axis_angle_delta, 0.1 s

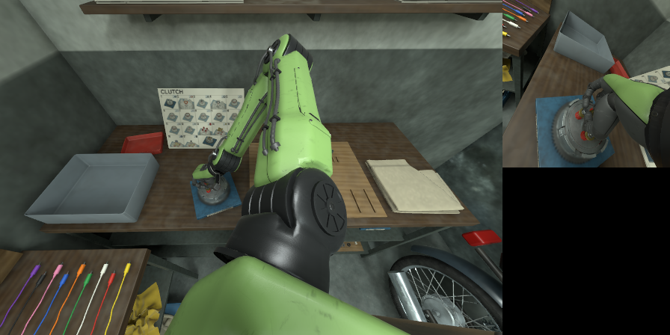R 381 -317 96, 0 0 -100, 100 7 0, 0, tips 13 36 107, 24 55 108, 6 44 76, -10 41 67. Base. Head -66 52. Camera 80 -69 670, 25 -56 -79, -91 -41 0

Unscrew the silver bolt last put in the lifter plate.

position: 0.0 0.0 0.0; gripper: 0.2; thumb: -0.1 -0.3 0.0; index: 0.1 0.4 0.0; middle: 0.0 0.0 -0.1; ring: 0.0 0.0 -0.1
base: 0.0 0.0 0.0
